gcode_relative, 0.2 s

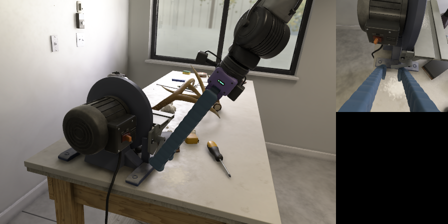R 288 -743 77, -7 -49 -87, -99 14 1, 41. Camera 900 -584 440, -91 -23 -34, -27 96 7

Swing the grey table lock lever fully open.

G91 G1 X2.4 Y-0.2 Z4.5 A0.0 B0.0 C0.0 S40.4
